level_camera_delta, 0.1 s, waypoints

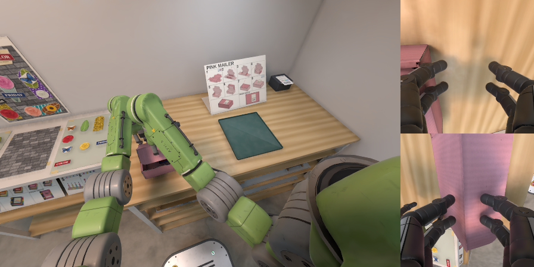R -169 530 392, -8 97 24, 31 26 -91, 36, tips 18 -25 147, 18 27 147, -18 27 147, -18 -26 147. L -298 636 531, 1 97 26, -32 -24 92, 59, tips 18 38 147, 18 -37 147, -18 -38 146, -18 38 147. Base. Head -19 50. Camera 1537, 0 76 64, 100 0 0

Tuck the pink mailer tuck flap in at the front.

R498515506503500501493t500504499i500498500m500498500r500504500 L499503501500500500501t500500500i500499500m500500500r500500500 B500500500 E500500
